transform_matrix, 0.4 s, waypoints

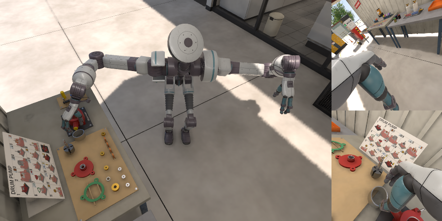R 538 -743 98, 13 5 -99, 74 -67 6, 61, tips 21 18 154, 34 98 155, 9 99 155. L 508 569 259, 0 0 -100, -100 0 0, 119, tips 21 14 152, 30 -130 154, 6 -130 154. Base. Camera 1401 -158 1230, -66 1 -75, 2 100 0
right matrix: 0.664 0.736 0.129 0.538 0.737 -0.674 0.055 -0.743 0.127 0.059 -0.990 0.098; gripper: 0.061; thumb: 0.021 0.018 0.154; index: 0.034 0.098 0.155; middle: 0.009 0.099 0.155
left matrix: 0.000 -1.000 0.000 0.508 -1.000 0.000 0.000 0.569 0.000 0.000 -1.000 0.259; gripper: 0.119; thumb: 0.021 0.014 0.152; index: 0.030 -0.130 0.154; middle: 0.006 -0.130 0.154
base: 0.000 0.000 0.000

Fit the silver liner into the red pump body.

right matrix: 0.738 0.653 0.170 0.534 0.653 -0.755 0.061 -0.752 0.168 0.066 -0.984 0.089; gripper: 0.088; thumb: 0.021 0.004 0.154; index: 0.034 0.112 0.155; middle: 0.009 0.112 0.155
left matrix: 0.000 -1.000 0.000 0.508 -1.000 0.000 0.000 0.568 0.000 0.000 -1.000 0.259
base: 0.000 0.000 0.001
